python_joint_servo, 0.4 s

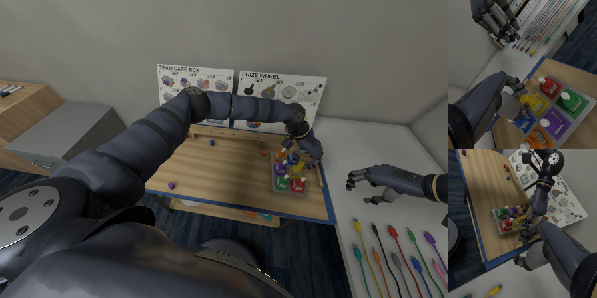R joints 107 83 -115 122 100 -47 -21, 431 -280 192, 0 0 -100, 58 82 0, 32, tips 15 23 125, 24 71 126, 7 70 125, -10 41 66, -22 39 59. L joints 83 5 -99 68 112 -47 -47, 532 -134 120, 4 -3 -100, 12 99 -3, 22, tips 15 -28 124, 23 -65 125, 6 -65 125, -11 -43 56, -22 -42 51. Torso joints 721. Base. Head 23 53. Camera 120 29 624, 56 24 -79, 39 -92 0
right.servo_j([1.875, 1.441, -2.010, 2.126, 1.752, -0.822, -0.373])
right.gripper.move(0.032)
right.move_thumb(0.015, 0.023, 0.125)
right.move_index(0.024, 0.071, 0.126)
right.move_middle(0.007, 0.070, 0.125)
right.move_ring(-0.010, 0.041, 0.066)
right.move_little(-0.022, 0.039, 0.059)
left.servo_j([1.443, 0.095, -1.726, 1.187, 1.959, -0.818, -0.812])
left.gripper.move(0.022)
left.move_thumb(0.015, -0.028, 0.124)
left.move_index(0.023, -0.065, 0.125)
left.move_middle(0.006, -0.065, 0.125)
left.move_ring(-0.011, -0.043, 0.056)
left.move_little(-0.022, -0.042, 0.051)
torso.move(0.721)
base.move(0.000, 0.000, 0.000)
head.move(0.400, 0.917)

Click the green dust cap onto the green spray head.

right.servo_j([1.876, 1.439, -2.009, 2.126, 1.752, -0.822, -0.372])
right.move_ring(-0.010, 0.041, 0.065)
right.move_little(-0.021, 0.039, 0.059)
left.servo_j([1.504, 0.203, -1.749, 1.254, 1.925, -0.775, -0.638])
left.gripper.move(0.034)
left.move_thumb(0.015, -0.022, 0.124)
left.move_index(0.024, -0.072, 0.125)
left.move_middle(0.006, -0.072, 0.125)
left.move_ring(-0.010, -0.041, 0.064)
left.move_little(-0.022, -0.041, 0.054)
